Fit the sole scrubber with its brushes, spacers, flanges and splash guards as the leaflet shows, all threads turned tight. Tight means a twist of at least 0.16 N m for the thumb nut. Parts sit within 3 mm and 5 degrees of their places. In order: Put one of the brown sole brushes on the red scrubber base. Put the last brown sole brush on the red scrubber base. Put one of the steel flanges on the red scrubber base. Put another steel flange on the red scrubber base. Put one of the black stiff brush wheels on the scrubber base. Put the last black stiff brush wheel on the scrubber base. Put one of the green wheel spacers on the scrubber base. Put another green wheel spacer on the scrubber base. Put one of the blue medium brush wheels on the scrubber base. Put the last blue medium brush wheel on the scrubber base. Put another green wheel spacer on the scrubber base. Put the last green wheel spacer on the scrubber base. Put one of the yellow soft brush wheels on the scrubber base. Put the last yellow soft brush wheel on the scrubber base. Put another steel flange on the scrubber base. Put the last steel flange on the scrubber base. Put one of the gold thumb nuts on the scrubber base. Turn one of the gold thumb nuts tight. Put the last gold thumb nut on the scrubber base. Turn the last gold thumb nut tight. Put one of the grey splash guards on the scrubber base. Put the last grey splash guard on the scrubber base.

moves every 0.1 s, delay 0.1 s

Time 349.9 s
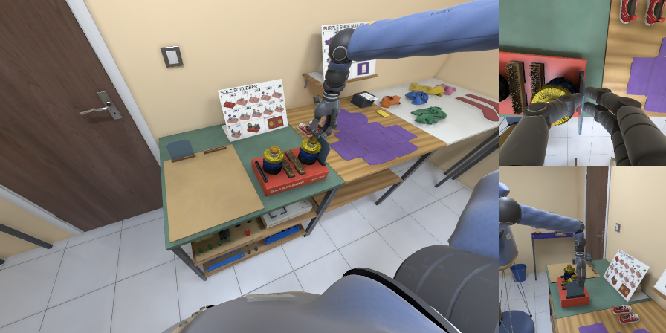C548 R583628414506600501594494534000t500488676i515511678m485511677e648508336 E488547

Ri500498500
hold
Rt500501500i500499500m500499500
hold
Rt500499500i500501499m500501500
Rt500498500i500502500m500502500
Rt500496500i500504500m500504500
Rt500495500i500505500m500505500
Rt500493500i500506500m500506500
Rm500505500
hold
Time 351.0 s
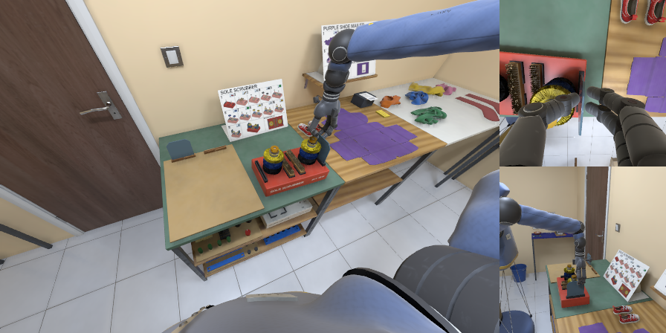C548 R583628414506600500594494534012t500482676i515517678m485516678e648508336 E488547

Ri500502500
hold
hold
hold
R499496500
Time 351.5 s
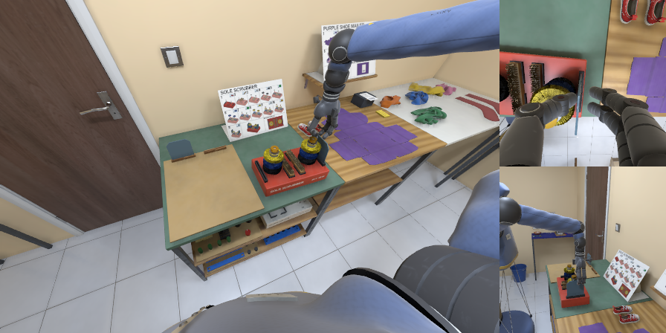C548 R583628414506600501594494534018t500479676i515520678m485519678e648508336 E488547

R500495500
R500495500
R501497500
R501498500
R501499499
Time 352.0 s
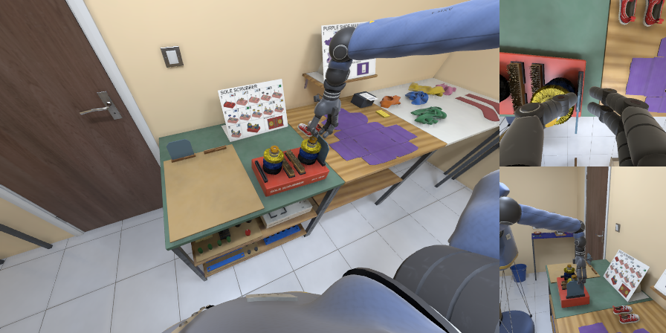C548 R584627414506600501594494534018t500479676i515520678m485519678e648508336 E488547

R501499499
R501498499e498498501
R501498499e498498501
R500498499e499500501
R500499499e499503502
